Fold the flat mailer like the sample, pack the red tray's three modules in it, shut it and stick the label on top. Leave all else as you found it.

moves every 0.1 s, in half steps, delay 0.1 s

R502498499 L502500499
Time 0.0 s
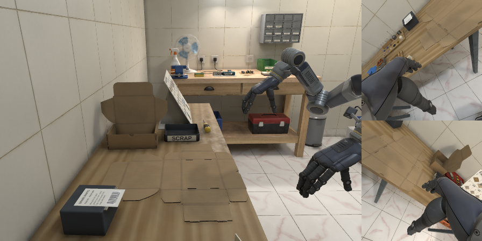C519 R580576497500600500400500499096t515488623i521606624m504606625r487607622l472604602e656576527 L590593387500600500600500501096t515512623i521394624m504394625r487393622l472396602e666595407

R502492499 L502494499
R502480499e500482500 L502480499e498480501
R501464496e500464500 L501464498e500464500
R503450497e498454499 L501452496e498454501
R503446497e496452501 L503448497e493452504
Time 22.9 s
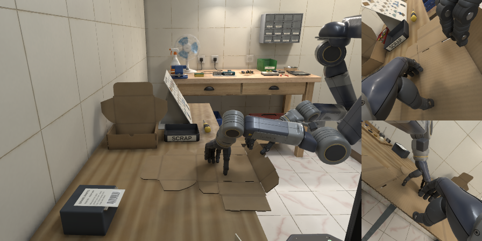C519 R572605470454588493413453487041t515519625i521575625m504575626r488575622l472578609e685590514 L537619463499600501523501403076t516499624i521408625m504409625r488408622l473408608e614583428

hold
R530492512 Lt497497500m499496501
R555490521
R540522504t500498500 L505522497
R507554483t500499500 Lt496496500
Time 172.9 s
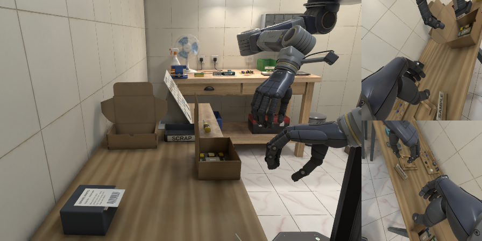C519 R565560415500600500426500433046t515516624i521577625m504578626r487578621l473580610e569511511 L556571369466594508570531436031t515476624i521430625m504430625r487430622l472427609e622563405

R501542502e500542500 L501542502e500540500
R501538502e500540500 L504538501e501540498
R504536501e500542500 L504538501e499540498
R504538501e500542500 L501538502e498540499
R501538502e500540500 L501538502e498540499
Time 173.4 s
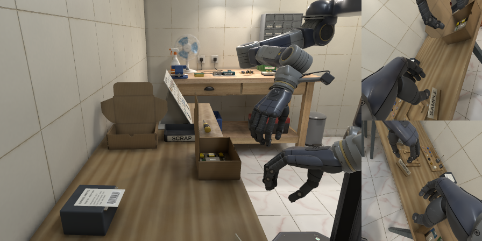C519 R565573416500600500426500433046t515516624i521577625m504578626r487578621l473580610e569523511 L557583369466594508570531436031t515476624i521430625m504430625r487430622l472427609e622574405

R501540502e500540500 L501540502e500540500
R501538502e500540500 L501538502e499540498
R503538503e500542500 L501538502e499540498
R501538502e500542500 L502536501e499540498
R501536502e500538500 L502534501e499540498
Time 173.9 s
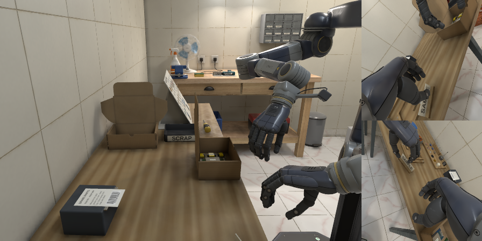C519 R565584416500600500426500433046t515516624i521577625m504578626r487578621l473580610e569534511 L556594369466594508570531436031t515476624i521430625m504430625r487430622l472427609e622585405

R502528501e499534498 L501528502e495538497
R502516501e499522498 L503514503e495526497
hold
R503498503
hold
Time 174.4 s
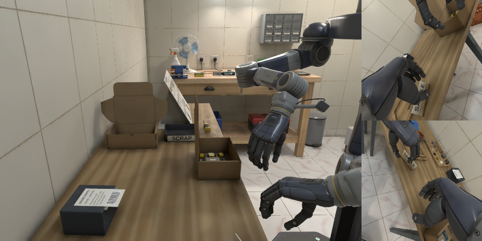C519 R565590415500600500426500433046t515516624i521577625m504578626r487578621l473580610e569541511 L556600369466594508570531436031t515476624i521430625m504430625r487430622l472427609e622593405

hold
hold
R501500504
R497502512502500499500
R491504525505498497500
R485506540508496494500e498514531
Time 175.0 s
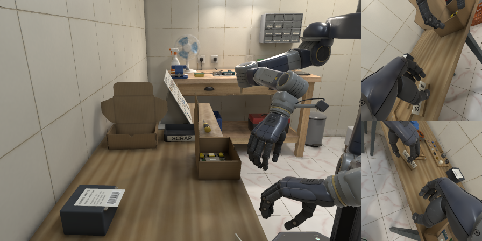C519 R565590416500600501426501433046t515516624i521577625m504578626r487578621l473580610e569541512 L557600369466594508570531436031t515476624i521430625m504430625r487430622l472427609e622593405

R479508557510492492500e500520541
R473508570513490489500e502526554
R472508582514488487500e505526561
R474506592510484484500e510530573
R476502601509480482500e517534579
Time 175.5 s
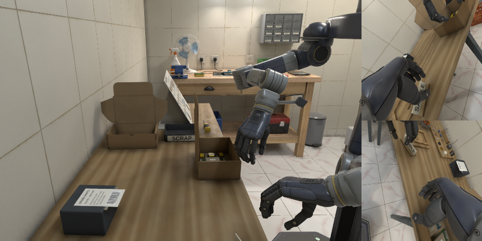C519 R559592433508599512432514429046t515516624i521577625m504578626r487578621l473580610e569546524 L556600369466594508570531436031t515476624i521430625m504430625r487430622l472427609e622593405

R478496608505476483500e524534583
R484492609500472484500e532536585
R488486610493470486500e538536582
R490480609488470489500e546536578
R492476608483468493500e554536572
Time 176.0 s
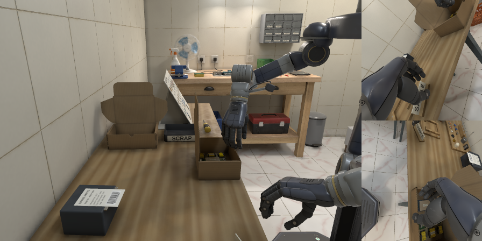C519 R553591461520597516453524415046t515516624i521577625m504578626r487578621l473580610e577556547 L557600369466594508570531436031t515476624i521430625m504430625r487430622l472427609e622593405

R495474604480468499500e557534565
R499474599476470504500e559532557
R503472590475472510500e560530549
R503472582476474514500
R504472573477478517500
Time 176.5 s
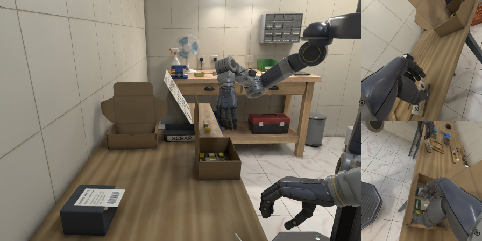C519 R552584488516599501479505402046t515516624i521577625m504578626r487578621l473580610e593566565 L557600369466594508570531436031t515476624i521430625m504430625r487430622l472427609e622593405

R506476564479482517500
R507480552483486516500
R506484539488490513500
R505488528491492510500
R504492516 L500500500
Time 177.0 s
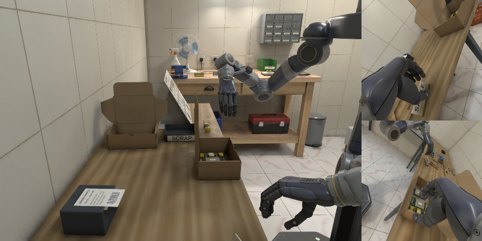C519 R553578503502599485495485401046t515516624i521577625m504578626r487578621l473580610e605571571 L557600369466594508570531436031t515476624i521430625m504430625r487430622l472427609e622593405

R502496507499498502500
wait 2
R502500499
hold
R502500499
R502502499
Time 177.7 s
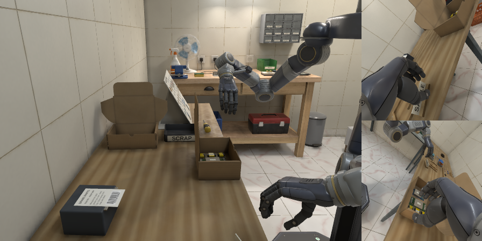C519 R553577505500599483498483401046t515516624i521577625m504578626r487578621l473580610e607571571 L556600369466594508570531436031t515476624i521430625m504430625r487430622l472427609e622593405

hold
hold
R502498501
hold
L495494517507492496500t500507500i500493500m500492500r500492500l500493500
L483484549521480485500
